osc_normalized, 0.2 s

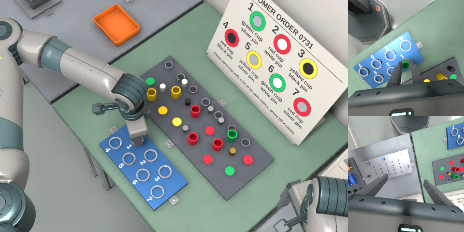R 662 38 217, 0 0 -100, 0 100 0, 128. L 394 451 33, 0 0 -100, 0 100 0, 27. Camera 323 -109 1267, 14 43 -89, 96 -30 1

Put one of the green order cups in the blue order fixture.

[0.000, 0.000, 0.000, 0.000, 0.000, 0.000, -1.00, 0.001, -0.003, 0.000, 0.000, 0.000, 0.000, 0.39]
